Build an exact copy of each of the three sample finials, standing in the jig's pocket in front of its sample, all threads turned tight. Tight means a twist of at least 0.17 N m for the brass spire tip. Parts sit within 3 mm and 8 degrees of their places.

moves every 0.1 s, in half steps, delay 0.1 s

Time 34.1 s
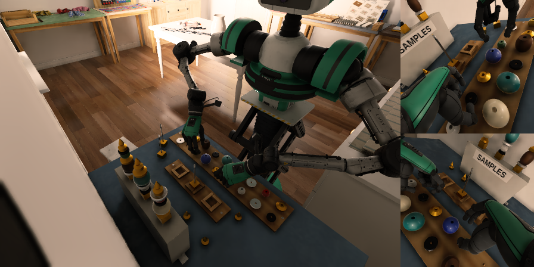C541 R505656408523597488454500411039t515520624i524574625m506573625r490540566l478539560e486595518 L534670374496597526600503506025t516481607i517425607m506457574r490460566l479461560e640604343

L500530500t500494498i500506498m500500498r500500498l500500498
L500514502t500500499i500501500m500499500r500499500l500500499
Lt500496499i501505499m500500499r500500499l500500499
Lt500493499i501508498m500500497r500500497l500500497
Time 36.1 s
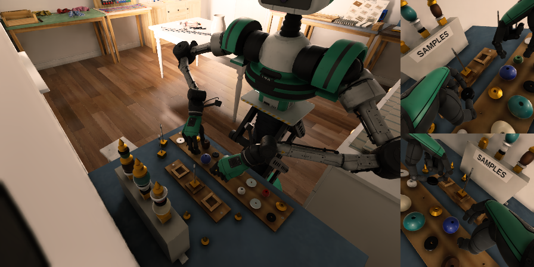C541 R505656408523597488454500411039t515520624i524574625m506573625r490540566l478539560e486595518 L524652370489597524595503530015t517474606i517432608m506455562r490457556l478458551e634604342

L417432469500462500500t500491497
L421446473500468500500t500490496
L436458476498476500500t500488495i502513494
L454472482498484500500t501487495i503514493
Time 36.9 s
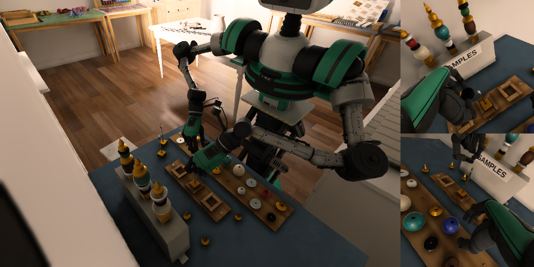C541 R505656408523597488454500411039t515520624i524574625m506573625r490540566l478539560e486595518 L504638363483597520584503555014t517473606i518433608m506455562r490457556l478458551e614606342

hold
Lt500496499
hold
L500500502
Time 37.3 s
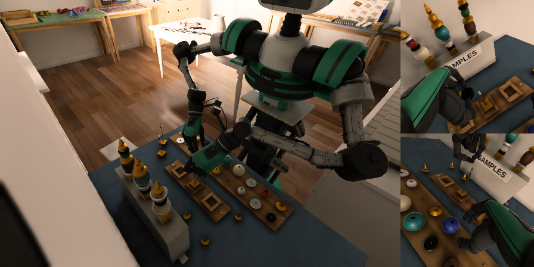C541 R505656408523597488454500411039t515520624i524574625m506573625r490540566l478539560e486595518 L504638363483597520584504555014t517473606i517432608m506455562r490457556l478458551e614606342

L496502509493500497500
L491504518486500492500
L486502523482500489500
L485502525480500490500
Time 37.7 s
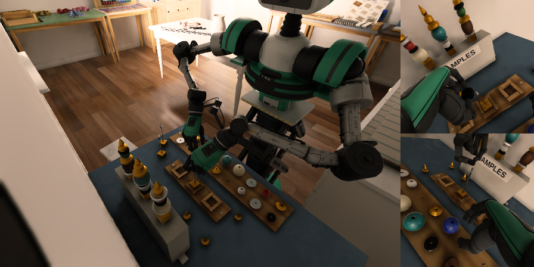C541 R505656408523597488454500411039t515520624i524574625m506573625r490540566l478539560e486595518 L503639365487598512584504554014t517473606i517432608m506455562r490457556l478458551e609606343

L490502520484500493500
L494504511491500498500
L499506504496500499500
L500508502
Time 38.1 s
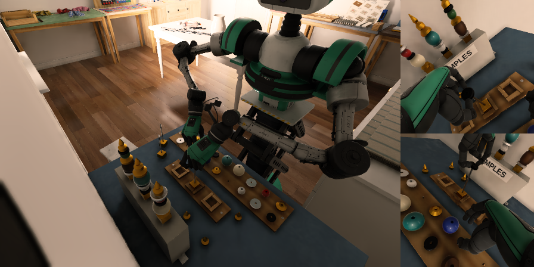C541 R505656408523597488454500411039t515520624i524574625m506573625r490540566l478539560e486595518 L501640368490599505584505554014t517473606i517432608m506455562r490457556l478458551e604607345

L500508500
L500508500
L500508500
L502508500
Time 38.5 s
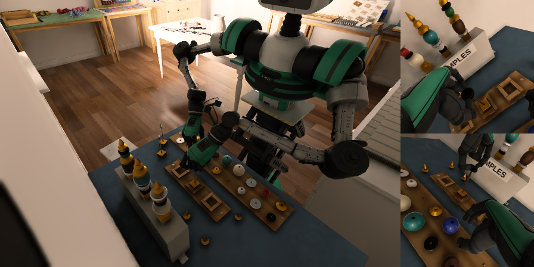C541 R505656408523597488454500411039t515520624i524574625m506573625r490540566l478539560e486595518 L501642368491599505584505554014t517473606i517432608m506455562r490457556l478458551e604607345

hold
hold
hold
L500510500
L500524500
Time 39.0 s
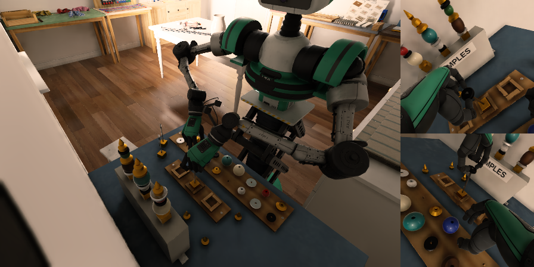C541 R505656408523597488454500411039t515520624i524574625m506573625r490540566l478539560e486595518 L501642368491599504584505554014t517473606i517432608m506455562r490457556l478458551e605608345

L500544500e505510505
L500558500e507514507
L500568500e508520511
L500570502e507522513
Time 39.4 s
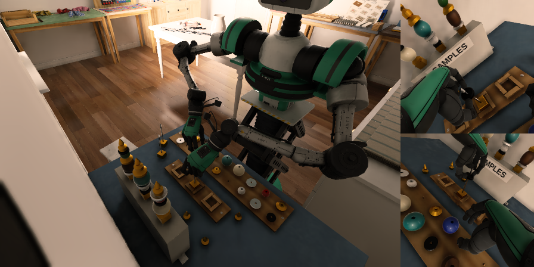C541 R505656408523597488454500411039t515520624i524574625m506573625r490540566l478539560e486595518 L501652367491599505584505554014t517473606i517432608m506455562r490457556l478458551e606611347

L500564502
L500556500t499497499i501506497
L502550502t500498500i500501500
L500538498t500500499i500499500
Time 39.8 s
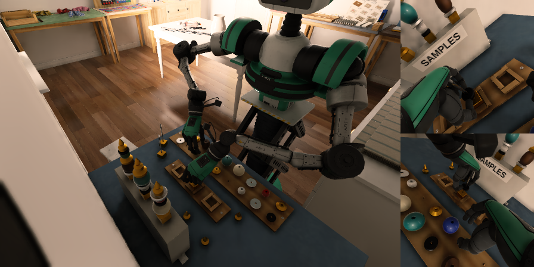C541 R505656408523597488454500411039t515520624i524574625m506573625r490540566l478539560e487595518 L501664368491599505584505554015t518474606i518433607m506455562r490457556l478458551e607614349

L500516500t500501499i500498500
Lt500502500i500497501
Lt499503500i499497500
Lt499506502i499495500m500501502r500501501l500501501
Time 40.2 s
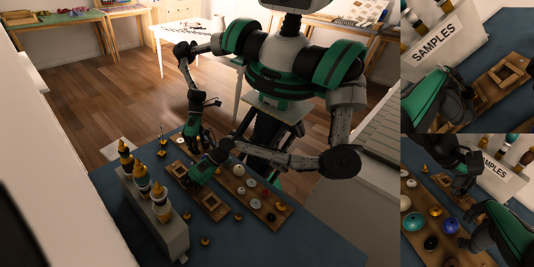C541 R505656408523597488454500411039t515520624i524574625m506573625r490540566l478539560e486595518 L501667368491599505584505554018t517475606i517430608m506455562r490457556l478458551e607615350

Lt499506500i499495500m500501506r500500503
Lm500502507r500501504l501502505
Lm500501507r500503504l501501503
L500490500t499504502i499496501m500500506r500502506l500500504
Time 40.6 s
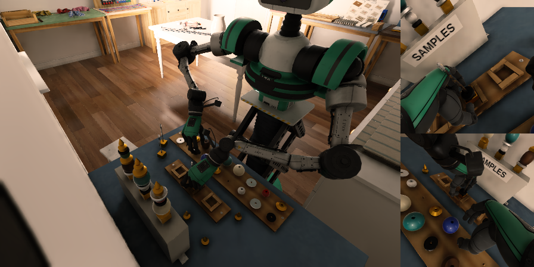C541 R505656408523597488454500411039t515520624i524574625m506573625r490540566l478539560e486595518 L501667368491599504584505554026t516482606i516425608m506457569r490458559l478460554e607615350

L502478500r500500504l500501504
L515464495502504500500r500500504
L542456488502510502500m500500501l501501503
L571458478504516501500m500500501
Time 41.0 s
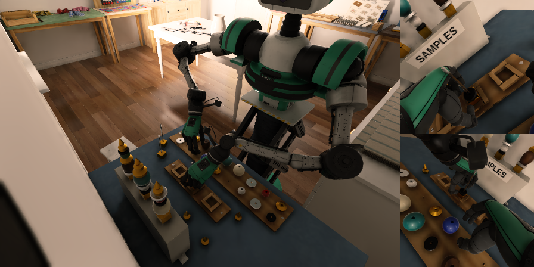C541 R505656408523597488454500411039t515520624i524574625m506573625r490540566l478539560e486595518 L503662367491599505585505552031t515485608i516421609m506457573r490460565l478461558e611613347

L597468473506522501500r500500501e604450459
R507500495 L610480470508526500500e621438464
R515500483 L616486467508530500500e628428477
R530500464 L616492469510532500500e622420490
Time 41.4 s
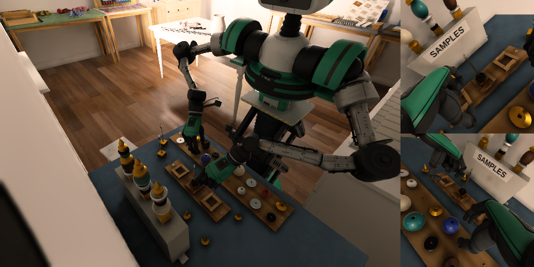C541 R505656407523597488454500411039t515520624i524574625m506573625r490540566l478539560e486596517 L522657362491599510592504539031t515485608i516421609m506457574r490460566l479461559e634602340

R547500446e492534436 L614494468510532500500
R562502429e494546416 L616498467510532500500
R571500417e501550400 L616498467510532500500
R577500412e510550392 L616498467511530502500
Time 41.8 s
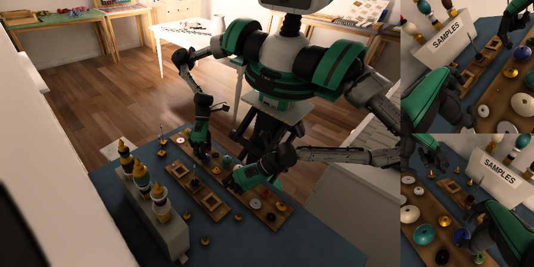C541 R515656396523597488454500411039t515520624i524574625m506573625r490540566l478539560e485605501 L546656356494598518598503518031t515485608i516421609m506457574r490460566l479461559e655584342

R577500412498500500500e519546388 L614500468511528502500
R577502412e528540391 L606502469508526500500
R577502412e536534391 L592504472506522501500
R569500417e540524401 L571502478504516501500
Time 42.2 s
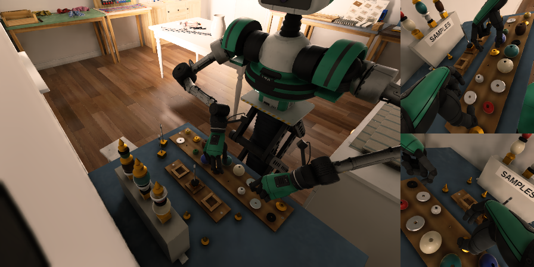C541 R531657378524596488455500411039t515520624i524574625m506573625r490540566l478539560e490613478 L568655351497597524600503499031t515485608i516421609m506457574r490460566l479461559e668572349

R560502429e539518415 L552504486
R547500446 L529500492502504500500
R534500463 L514500497
R519498480
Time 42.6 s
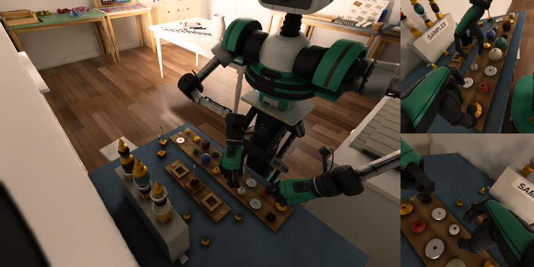C541 R542657364523596488454500411039t515520624i524574625m506573625r490540566l478539560e497616464 L577656348498597526600504493031t515485608i516421609m506457574r490460566l479461559e670568351

R507500493 L500500500
hold
R500500500
hold
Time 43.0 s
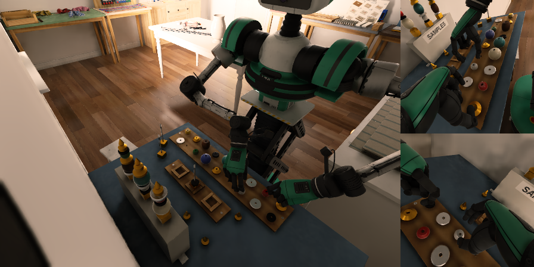C541 R544657362523596488454500411039t515520624i524574625m506573625r490540566l478539560e498616463 L577656348498597526600504493031t515485608i516421609m506457574r490460566l479461559e670568351

R500500500
R500512500
R500528498
R500544498
R500552500t500503500i500497500m500497500
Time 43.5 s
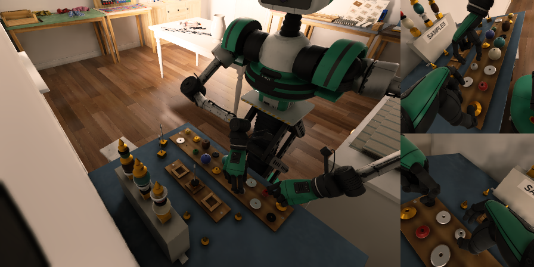C541 R544662362523596488454500411039t515520624i524574625m506573625r490540566l478539560e499618464 L577656348498597526600504493031t515485608i516421609m506457574r490460566l479461559e670568351

R500544502i500499500m500498500
R500530502t500508499i499496500m500496499r500500498l501500498e504504501
R500514500t500501500i500499500m500499500r500499500l501500500
Rt500505499i500497499m500497499r500500499l500500499
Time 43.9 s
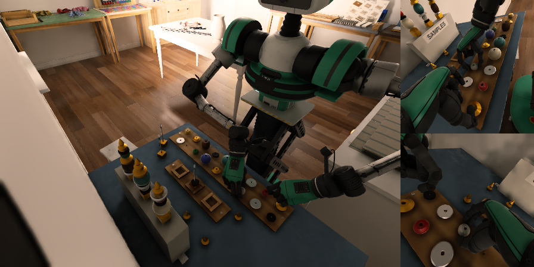C541 R544669362523596488454500411031t515524624i523571625m506570625r490540565l479539559e500619464 L577656348498597526600504493031t515485608i516421609m506457574r490460566l479461559e670568351

Rt500499500i501500500m500501500r500500501l500500501
Rt500498500i500498500m500498500
Ri500497501m500497501
Ri500496500
Ri500495500m500496500
Ri500494500m500495500
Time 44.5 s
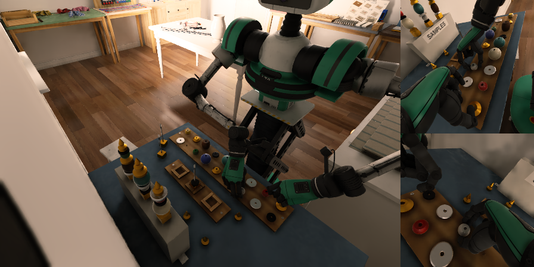C541 R543669362523596487454499411029t515522624i524567625m506567625r490540566l479539559e500619465 L577656348498597526600504493031t515485608i516421609m506457574r490460566l479461559e670568351

Rm500495500
Ri500495500m500496500
Ri500499499m500496500
Rm500496500
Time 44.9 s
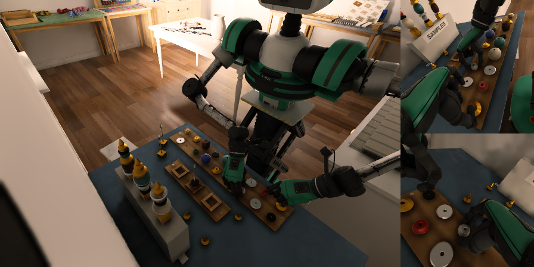C541 R543669362523596487454499411025t515522624i524562626m506562625r490540566l479539559e500619465 L577656348498597526600504493031t515485608i516421609m506457574r490460566l479461559e670568351

Rm500496500
Rt500504500i499498500m500500499
Rt501510498i499495499m500498498r500500498l500500498
Rt501515497i499493498m500495497r500500497
